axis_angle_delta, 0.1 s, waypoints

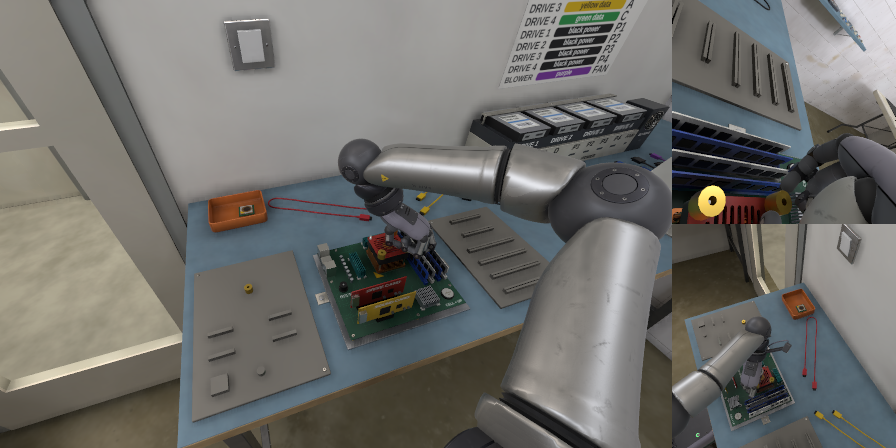R 390 -351 58, 0 0 -100, -79 -62 0, 11, tips 14 23 91, 14 56 92, 6 37 62, -8 34 56. Base. Head -30 42. Camera 123 -44 474, 64 -37 -67, -50 -87 0

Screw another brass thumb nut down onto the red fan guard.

position: 0.0 -0.2 0.1; rotation: 0.00 0.00 1.00 57.6; gripper: 1.1; thumb: 0.1 0.0 0.0; middle: 0.0 0.0 -0.1; ring: 0.0 0.0 0.0
base: 0.1 0.1 0.0
head: -0.1 0.0
